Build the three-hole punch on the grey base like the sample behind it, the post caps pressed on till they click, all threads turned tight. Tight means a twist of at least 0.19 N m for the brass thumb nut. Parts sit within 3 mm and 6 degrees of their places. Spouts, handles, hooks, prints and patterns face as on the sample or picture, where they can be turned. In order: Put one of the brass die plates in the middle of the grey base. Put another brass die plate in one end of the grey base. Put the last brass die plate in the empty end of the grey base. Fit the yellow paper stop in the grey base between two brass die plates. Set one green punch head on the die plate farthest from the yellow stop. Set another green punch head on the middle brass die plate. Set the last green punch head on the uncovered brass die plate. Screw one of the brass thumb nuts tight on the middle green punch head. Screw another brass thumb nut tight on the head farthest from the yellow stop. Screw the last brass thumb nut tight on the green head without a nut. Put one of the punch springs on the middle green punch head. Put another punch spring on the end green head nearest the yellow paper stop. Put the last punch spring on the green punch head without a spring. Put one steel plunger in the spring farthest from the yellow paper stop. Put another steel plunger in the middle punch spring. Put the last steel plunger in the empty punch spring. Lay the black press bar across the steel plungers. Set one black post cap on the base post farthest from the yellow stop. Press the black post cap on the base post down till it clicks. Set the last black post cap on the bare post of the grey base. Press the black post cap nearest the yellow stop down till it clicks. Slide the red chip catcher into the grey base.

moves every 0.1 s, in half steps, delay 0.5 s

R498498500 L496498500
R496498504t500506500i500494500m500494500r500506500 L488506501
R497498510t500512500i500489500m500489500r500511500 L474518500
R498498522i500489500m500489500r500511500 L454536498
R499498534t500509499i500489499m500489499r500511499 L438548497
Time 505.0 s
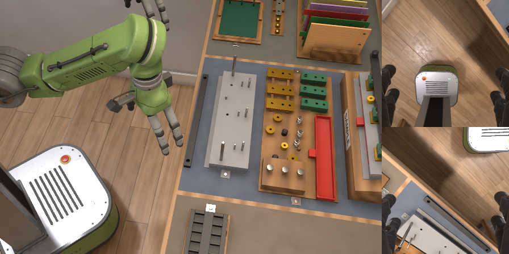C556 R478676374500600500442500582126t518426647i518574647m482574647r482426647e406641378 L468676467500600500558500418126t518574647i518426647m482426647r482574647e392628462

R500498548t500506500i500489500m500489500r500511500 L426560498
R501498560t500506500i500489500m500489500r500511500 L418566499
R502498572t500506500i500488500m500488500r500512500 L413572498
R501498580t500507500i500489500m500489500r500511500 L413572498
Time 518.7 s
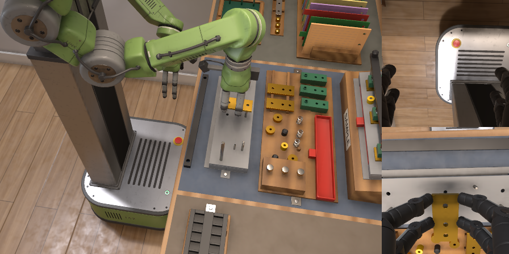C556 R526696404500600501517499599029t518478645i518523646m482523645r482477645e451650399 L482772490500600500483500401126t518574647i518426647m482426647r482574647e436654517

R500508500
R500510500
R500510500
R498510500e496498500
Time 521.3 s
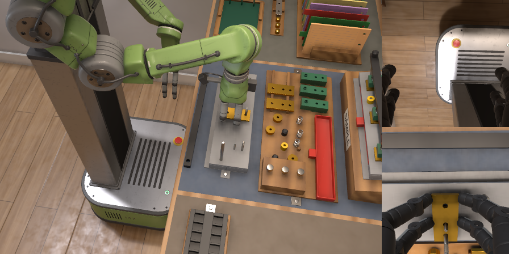C556 R526707404500600500516500599033t518476646i518525646m482524646r482475646e450653399 L482772490500600500483500401126t518574647i518426647m482426647r482574647e437653517

Rt500498500i500502500m500502500r500498500
Rm500502500r500498500
R502492500t500498500i500502500
R500476500
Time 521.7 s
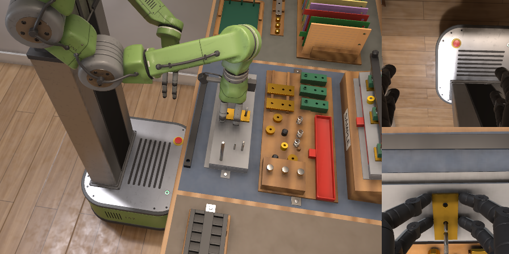C556 R526707404500600500516500599038t518473646i518527646m482527646r482473646e450653399 L482772490500600500483500401126t518574647i518426647m482426647r482574647e437653517

R506458501
R515442509m500501501r500499501
R536440521
R561454535
R582478543t500500501
R595500550500502500500
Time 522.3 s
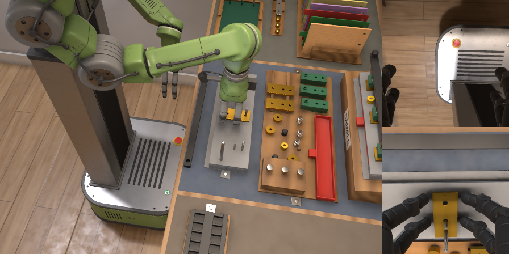C556 R526704404500600500516500599042t518471646i518529646m482528646r482471646e450651399 L482772490500600500483500401126t518574647i518426647m482426647r482574647e437653517

R597518554
R597528554
R591534550
R582536547
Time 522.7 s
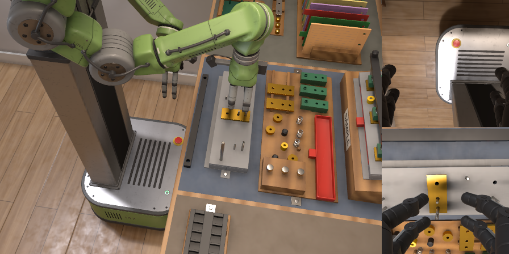C556 R535693410500600500516500599042t518471646i518529646m482530647r482470647e464648400 L482772490500600500483500401126t518574647i518426647m482426647r482574647e437653517

R568534538
R551526528
R529520515
R510514505
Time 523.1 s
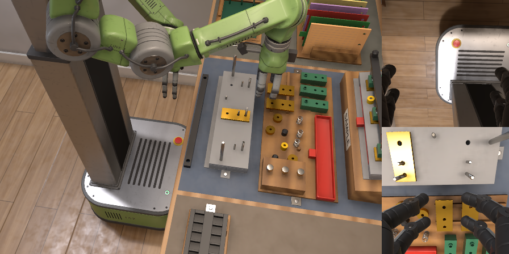C556 R555697421499600499516501599042t518471647i518529646m482530647r482470647e484648406 L482772490500600500483500401126t518574647i518426647m482426647r482574647e437653517

R500508500
R496504498
hold
hold
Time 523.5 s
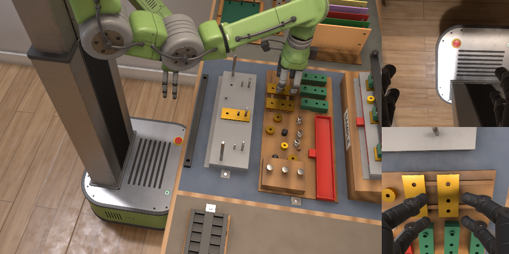C556 R568704428499600500516501599042t518471647i518529646m482530647r482470647e495647409 L482772490500600500483500401126t518574647i518426647m482426647r482574647e437653517

hold
R500510500
R500522498
R500526498
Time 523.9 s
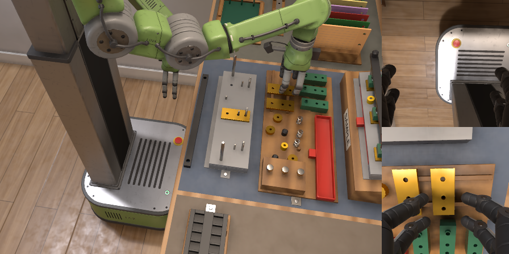C556 R569705429500600500516500599042t518471647i518529646m482530647r482470647e494648409 L482772490500600500483500401126t518574647i518426647m482426647r482574647e437653517

R498522500
R501514506
R501508510
R501502508
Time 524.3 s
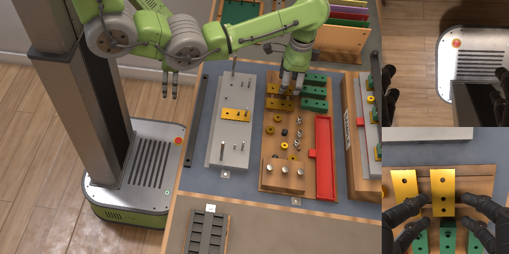C556 R569708429500600500516500599042t518471647i518529646m482530647r482470647e494649409 L482772490500600500483500401126t518574647i518426647m482426647r482574647e437653517

hold
hold
hold
hold
